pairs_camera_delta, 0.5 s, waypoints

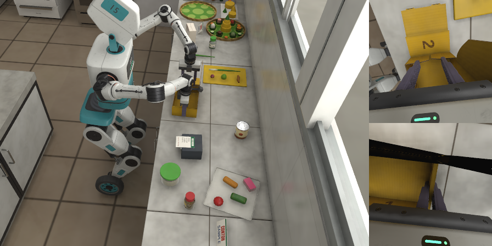R -3 -58 1990, -5 68 73, -10 72 -69, 9. L 25 -255 2101, -4 68 73, 99 10 -4, 61. Base. Camera 1434, 5 -68 -73

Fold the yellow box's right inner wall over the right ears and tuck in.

R: position x=+0 y=+5 z=+3 rotation rx=-7.8 ry=-0.5 rz=+0.5 grip=-9 | L: position x=-1 y=+5 z=+7 rotation rx=+0.0 ry=+0.0 rz=+0.1 grip=+1 | base forward=+0 left=+0 turn_left=+0.0
